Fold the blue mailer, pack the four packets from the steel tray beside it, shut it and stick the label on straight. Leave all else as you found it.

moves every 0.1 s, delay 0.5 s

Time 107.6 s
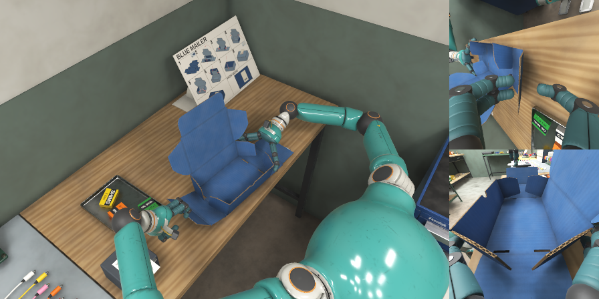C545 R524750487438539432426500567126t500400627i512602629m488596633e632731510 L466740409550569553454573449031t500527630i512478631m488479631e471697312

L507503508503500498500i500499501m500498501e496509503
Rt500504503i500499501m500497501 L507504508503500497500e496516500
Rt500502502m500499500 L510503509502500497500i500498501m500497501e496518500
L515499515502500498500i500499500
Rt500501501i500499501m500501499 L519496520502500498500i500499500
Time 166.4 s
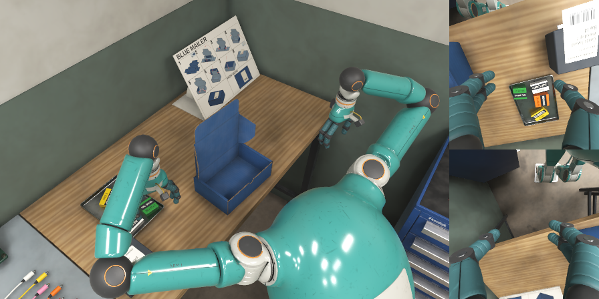C545 R592718480500600500419500441081t500450646i512548647m488548647e659690492 L445723415501600499419500442094t500558646i512447646m488446647e437694349

L458507532t500501499i500494500m500495500
L461507530e501502536
L475505519
L491501506501500501500
hold
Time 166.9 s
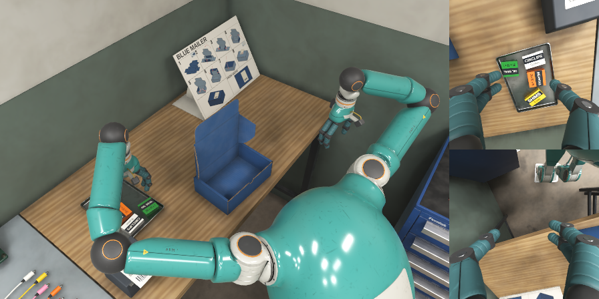C545 R592718480500600500419500441081t500450646i512548647m488548647e659690492 L423727431501600499419500442079t500550646i512455647m488454647e434696365

hold
L494506504500487501500
L488513507500474500500
L486516508500469500500
L486515507500470500500
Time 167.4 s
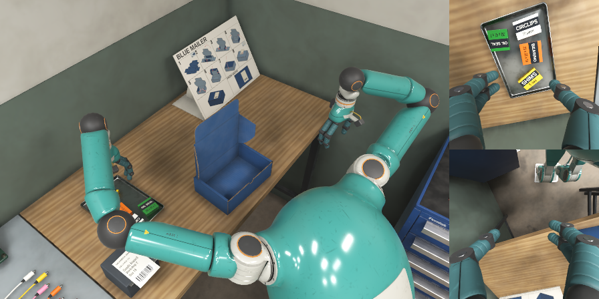C545 R592718480500600500419500441081t500450646i512548647m488548647e659690492 L409729441501600499419500442084t500551645i512450647m488450647e434697376

L487514506500472500500
L489516505500475500500
L491526506500478501500
L492533505500481501500e498509502
L494524502500489500500
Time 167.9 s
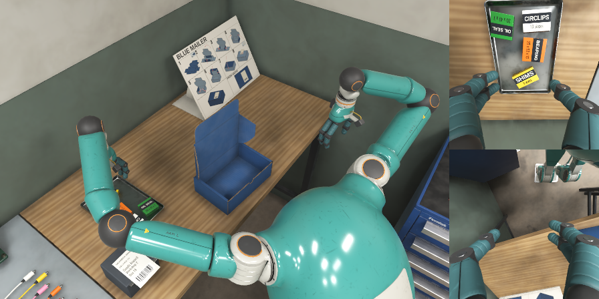C545 R592718480500600500419500441081t500450646i512548647m488548647e659690492 L405733443500600500440500420084t500551645i512450647m488450647e434698378

L498508500
hold
hold
hold
hold
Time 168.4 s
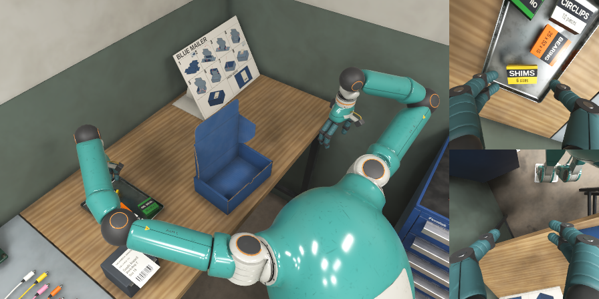C545 R592718480500600500419500441081t500450646i512548647m488548647e659691492 L399747446500600499484499401084t500551645i512450647m488450647e433703381

L499510502
L498521503
L498523502
L499517501
L500509501
L501503500
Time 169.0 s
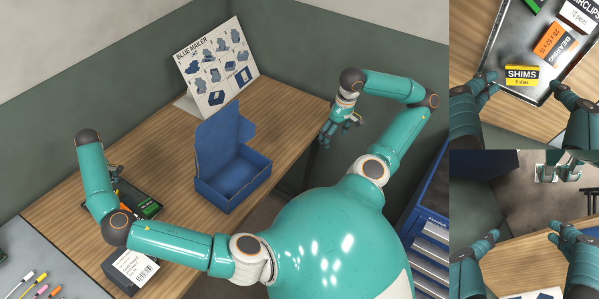C545 R592718480500600500419500441081t500450646i512548647m488548647e659691492 L399748446500600500484500401084t500551645i512450647m488450647e433704381

hold
L500500500
Lt500494500i500504500m500504500
Lt500493500i500505500
Li500505500m500505500
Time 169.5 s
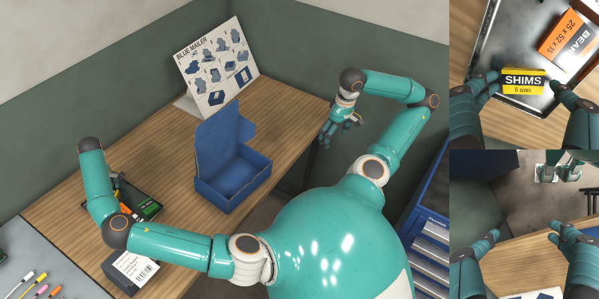C545 R592718480500600500419500441081t500450646i512548647m488548647e659691492 L398757447500600500484500401084t500551645i512450647m488450647e432707381

Lt500498500i500505500m500505500
Li500505500m500505500
Li500505500m500505500
Lt500498500i500505500m500505500
Lt500495500i500505500m500505500
Li500505500m500505500
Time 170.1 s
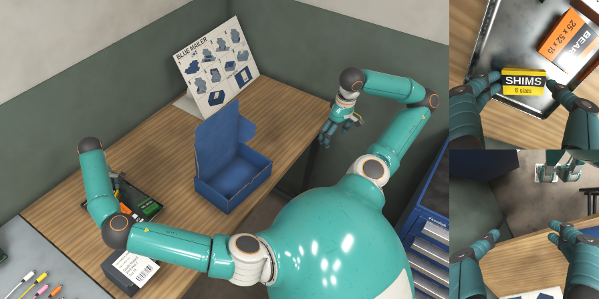C545 R592718480500600500419500441081t500450646i512548647m488548647e659691492 L398757447500600500484500401075t500545645i512454647m488454647e432707381

Lt500498500i500501500m500501500
Lt500495500i500503500m500503500
Lt500491499i500506499m500506499
Li500507499m500507499
Lt500490499i500508499m500508499
hold
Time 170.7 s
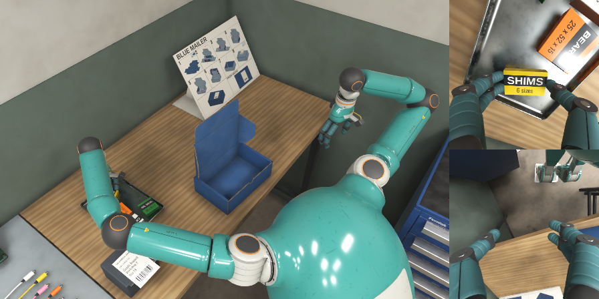C545 R592718480500600500419500441081t500450646i512548647m488548647e659691492 L398757447500600500484500401066t500543645i512460647m488460647e432707381

hold
L500484500
L501467500
L508460498500501500500
L517463495500503500500
L530474491500505500500
L542485487500507500500e499490471
L550491485500508500500
L551493484500509500500
L552494485499509499500
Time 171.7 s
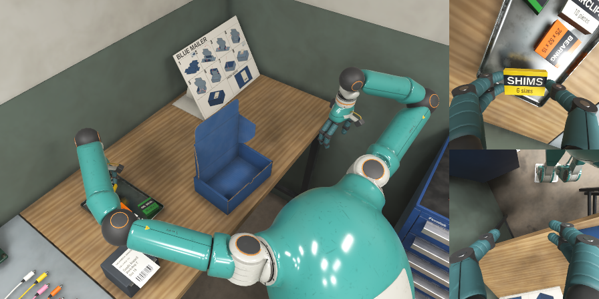C545 R592718480500600500419500441081t500450646i512548647m488548647e659691492 L401744446500600500483500401065t500543645i512461646m488461647e433702381

L552493485499508499500
L552493485500509499500
L552493485500509499500
L552493485500509499500e502493493
L552493485500509499500e503490497
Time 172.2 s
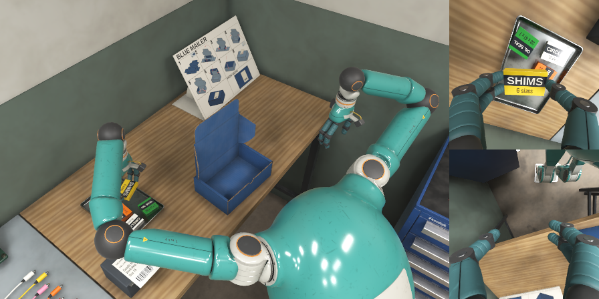C545 R592718480500600500419500441081t500450646i512548647m488548647e659691492 L422737440499600501471500404065t500543645i512461646m488461647e433699369

L551493485499508499500
L551494486499508499500
L551494489500509499500
L550494494500508499500
L545496506499507499500
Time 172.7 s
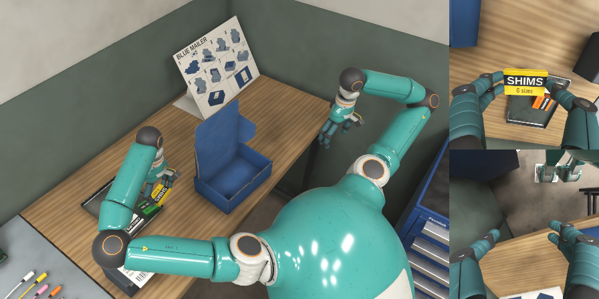C545 R592718480500600500419500441081t500450646i512548647m488548647e659690492 L453733432499600501454500411065t500543645i512461646m488461647e434694362

L542498518499506499500
L539500529500505499500e511492551
L536501537500504499500
L535501541500503499500
L534502542500503500500
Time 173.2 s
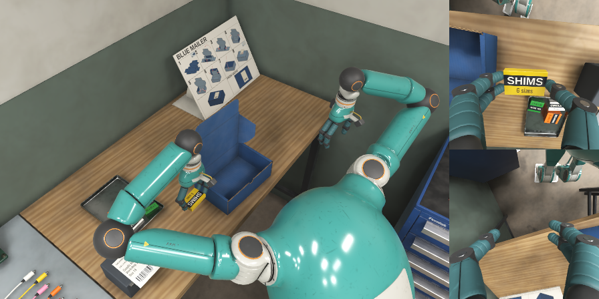C545 R592718480500600500419500441081t500450646i512548647m488548647e659690492 L477730426499600501442500418065t500543645i512461646m488461647e435691368

L532507540501503500500
L530514536e522504539
L523527528501501499500e516510529
L516540520e509517521
L508547510
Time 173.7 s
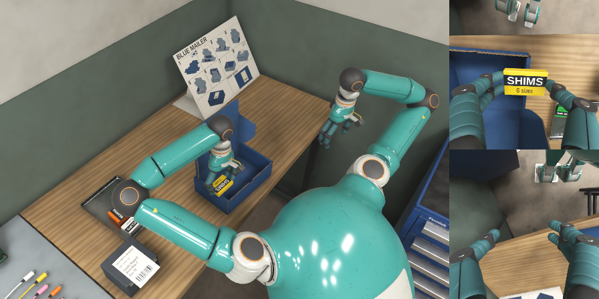C545 R592718480500600500419500441081t500450646i512548647m488548647e659691492 L500730444500600499435499424065t500543645i512461646m488461647e444688402

L503546503
L500534500
L499521500
L500509500
hold
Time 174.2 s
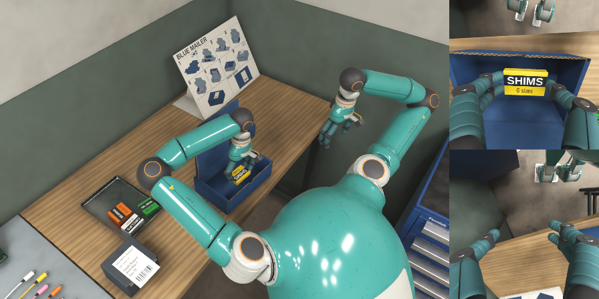C545 R592718480500600500419500441081t500450646i512548647m488548647e659690492 L512744460500600500433500426065t500543645i512461646m488461647e452695418

hold
hold
hold
hold
hold
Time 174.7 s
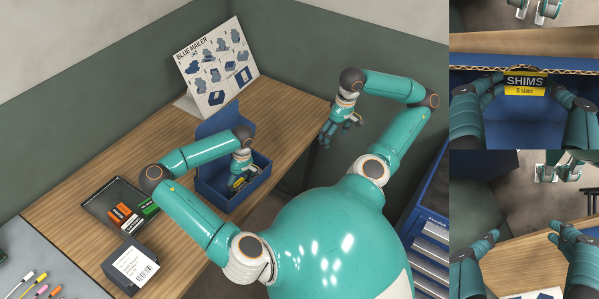C545 R592718480500600500419500441081t500450646i512548647m488548647e659690492 L512757461500600500433500426065t500543645i512461646m488461647e451701419

hold
Lt500495500i500504500m500504500
Lt500501500i500501500m500501500
Lt500502500i500498500m500498500
Lt500503500i500497500m500497500
Lt500503500i500496500m500496500
Lt500505500i500493500m500493500
Lt500503500
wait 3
L500495499
L500485499
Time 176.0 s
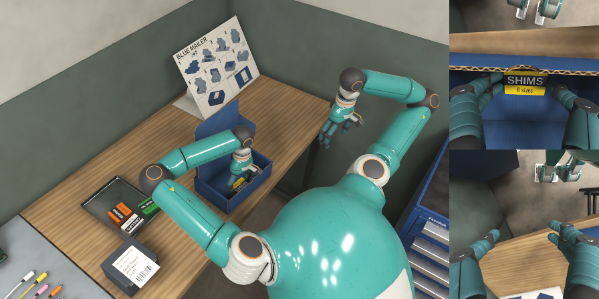C545 R592718480500600500419500441081t500450646i512548647m488548647e659690492 L512757461500600500433500426076t500549645i512455647m488455647e451701419

L499473499
L498462499
L494456494e501475490
L489456486e496475482
L481464476
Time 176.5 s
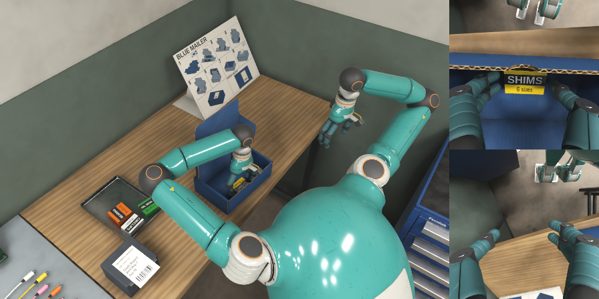C545 R592718480500600500419500441081t500450646i512548647m488548647e659690492 L512754460500600500433500426080t500549645i512452646m488453647e451700418

L473476467
L468487462
L466495458
L464498457e479501444
L463499459
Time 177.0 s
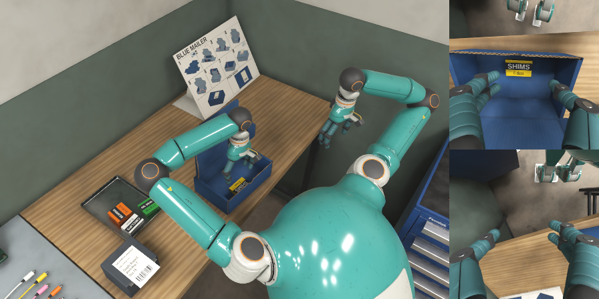C545 R592718480500600500419500441081t500450646i512548647m488548647e659691492 L508733454500600501433501426080t500549645i512452646m488453647e449689410

L461500466
L457503474
L453505485
L449506496
L446508503
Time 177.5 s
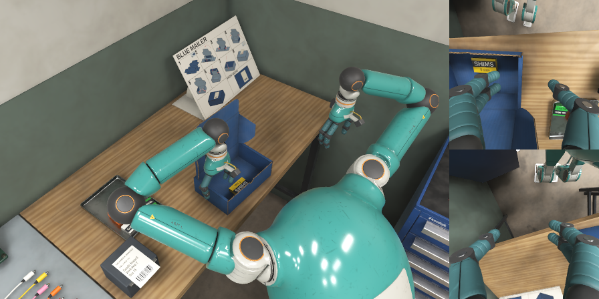C545 R592718480500600500419500441081t500450646i512548647m488548647e659691492 L491729434500600501433501426080t500549645i512452646m488453647e439689388

L445509506
L445509507
L445509508e500503493
L445509508
L444508507
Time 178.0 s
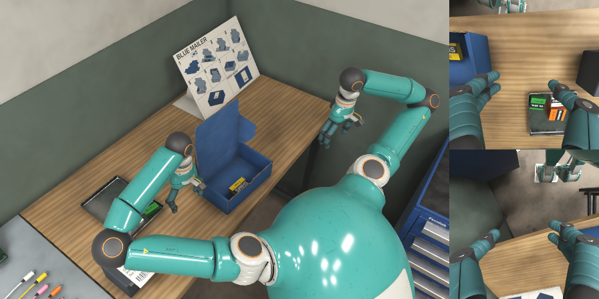C545 R592718480500600500419500441081t500450646i512548647m488548647e659690492 L463732425501600500433501426080t500549645i512452646m488453647e434695359

L445509507
L446509508
L454516507
L466527505
L480527503
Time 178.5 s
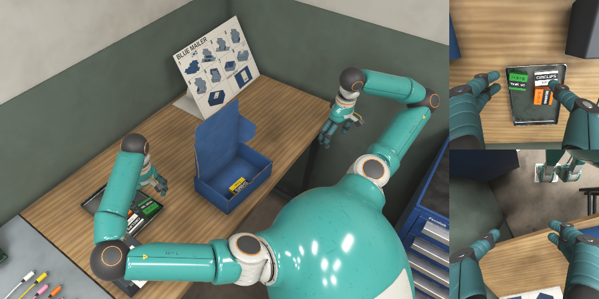C545 R592718480500600500419500441081t500450646i512548647m488548647e659690492 L433737428501600500433500426080t500549645i512452646m488453647e434698356

L492514502
hold
hold
hold
L500500500
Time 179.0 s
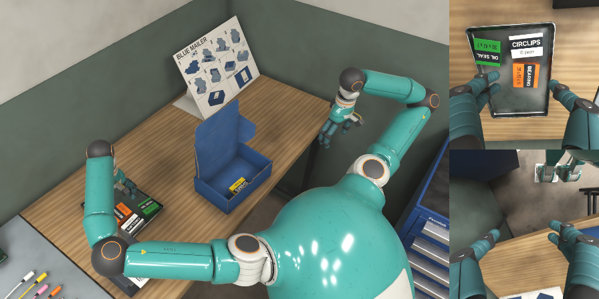C545 R592718480500600500419500441081t500450646i512548647m488548647e659690492 L411747430500600499433500426080t500549645i512452646m488453647e433702361

L500501500t500495500i500504500m500504500
L500504500t500496500i500502500m500502500
L500508500t500492500i500505500m500505500
L500511501t500501500i500501500m500501500
L500513501t500497500i500505500m500504500
L500516500t500501500i500501500m500501500
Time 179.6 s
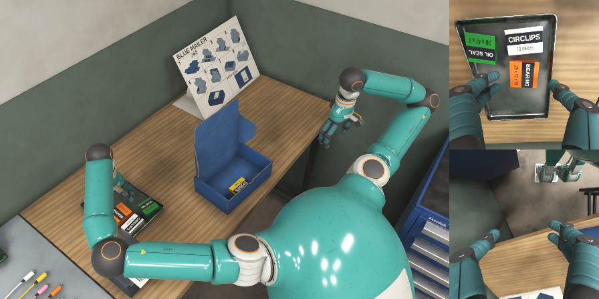C545 R592718480500600500419500441081t500450646i512548647m488548647e659690492 L411748431500600500433500426079t500549645i512452646m488453647e432703361

L500517500
L500511499
L500504500
hold
hold
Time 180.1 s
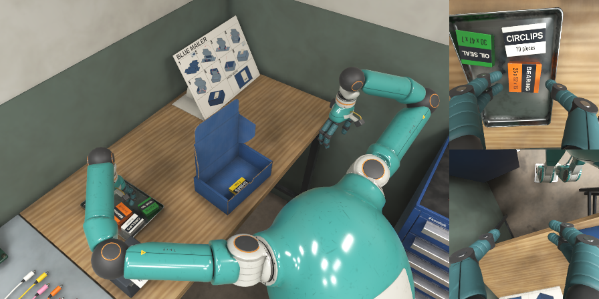C545 R592718480500600500419500441081t500450646i512548647m488548647e659690492 L411753431500600500433500426070t500544645i512457646m488457647e432704360

Lt500495500i500505500m500505500
hold
Lt500495500i500505500m500505500
Lt500495500i500505500m500505500
Lt500495500i500505500m500505500
Lt500495500i500505500m500505500
Lt500500499i500501500m500505500
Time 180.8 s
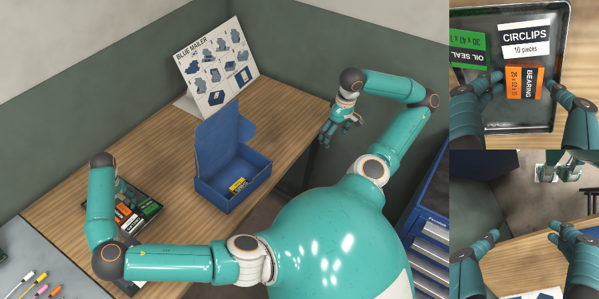C545 R592718480500600500419500441081t500450646i512548647m488548647e659690492 L411757431500600500433500426066t500542645i512459646m488459647e432705360

Lt500497500i500502500m500502500
Lt500493499i500505499m500504499
Lt500489499i500507499m500506499
hold
Lt500490498i500507499m500507499
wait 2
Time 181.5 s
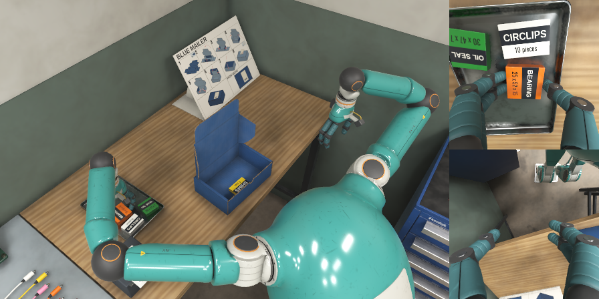C545 R592718480500600500419500441081t500450646i512548647m488548647e659690492 L411757431500600500433500426054t500536646i512465646m488465647e432705360

L500483500e501493502
L501466500e502488503
L508459499
L519462498
L534472496
L546483494
L552490493
L554491494
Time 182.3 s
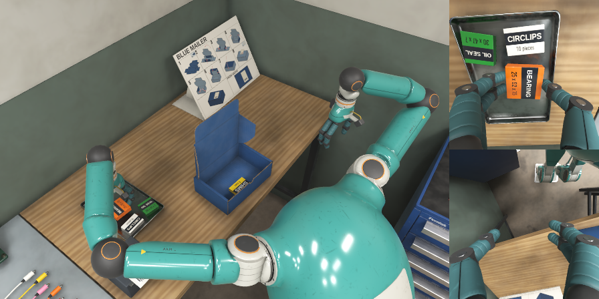C545 R592718480500600500419500441081t500450646i512548647m488548647e659690492 L411748431500600500433500426053t500536645i512465646m488465647e432703360

L554492494
L555492494
L555491494e502490506
L555491494e501491510
L555491494e501492517
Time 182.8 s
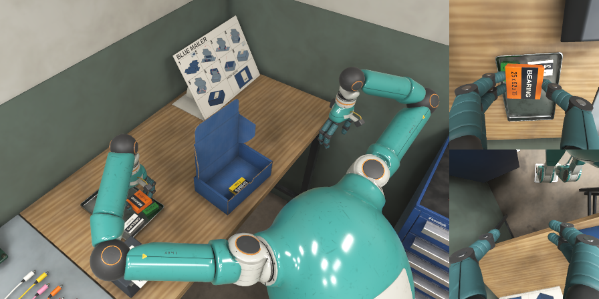C545 R592718480500600500419500441081t500450646i512548647m488548647e659690492 L433736428499600500433499426053t500536645i512465646m488465647e434698357

L554492496e501492524
L551493503
L548494511
L543497523
L540499533
